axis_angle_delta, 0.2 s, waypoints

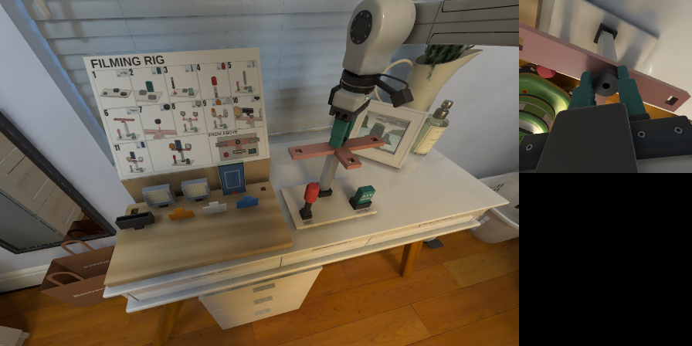R 945 32 975, 0 0 -100, 79 -62 0, 30. Base. Head 4 44. Camera 524 200 1255, 71 5 -70, 7 -100 0

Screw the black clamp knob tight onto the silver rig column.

position: 0.0 0.0 0.0; rotation: -0.90 -0.18 0.40 0.6; gripper: 4.0
base: 0.0 0.0 0.0
head: 0.8 0.4
